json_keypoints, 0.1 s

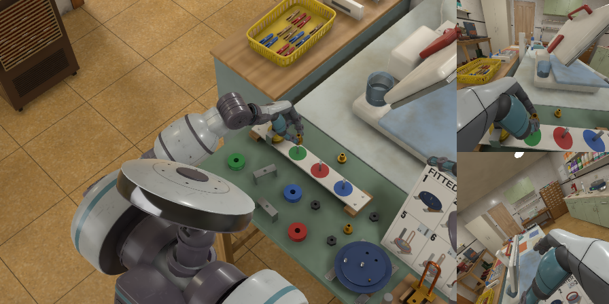R 619 -284 1386, 43 77 -47, 87 -50 -2, 119, tips 21 -14 152, 30 130 154, 6 130 155. L 698 235 921, 14 -56 -82, -97 -25 0, 1, tips 22 -44 152, 25 -73 155, 9 -56 79. Camera -258 -520 2547, 39 44 -81, 68 -73 -6
{"right": {"points": [566.5, -376.5, 1442.1, 558.3, -249.2, 1387.7, 678.7, -318.6, 1384.7], "thumb": [21.3, -13.5, 151.9], "index": [30.0, 129.6, 153.6], "middle": [5.7, 130.2, 154.5]}, "left": {"points": [681.0, 302.0, 1018.8, 688.0, 232.2, 920.9, 707.9, 237.4, 920.8], "thumb": [21.9, -43.6, 152.4], "index": [24.7, -73.4, 154.5], "middle": [8.7, -55.7, 78.7]}}

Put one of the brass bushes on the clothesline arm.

{"right": {"points": [566.5, -376.5, 1442.1, 558.3, -249.2, 1387.6, 678.6, -318.7, 1384.6], "thumb": [21.2, -13.5, 151.9]}, "left": {"points": [679.6, 301.6, 1012.8, 687.4, 232.0, 914.8, 706.8, 237.1, 914.8], "thumb": [24.3, -58.6, 147.4], "index": [26.9, -58.2, 149.5], "middle": [8.7, -56.0, 78.7]}}
